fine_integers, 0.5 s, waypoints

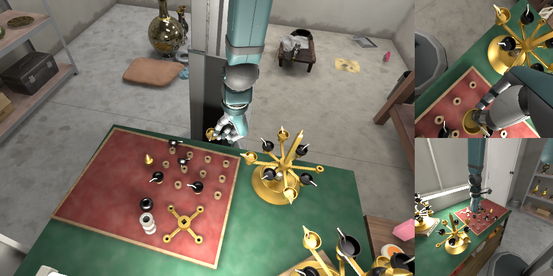R 404 150 172, 8 -60 -80, -10 79 -60, 0, tips 15 39 124, 16 54 126, 6 44 69. Base. Camera 844 251 700, -61 -19 -77, -33 94 3
40381,14980,17209,-1905,29334,-9805,0,1499,3883,12417,1646,5439,12598,649,4382,6920,0,0,0

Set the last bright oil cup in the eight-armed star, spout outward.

39346,25956,26784,-10654,25532,-8534,0,1533,4252,12325,1635,5082,12453,644,4380,6964,2,0,-4
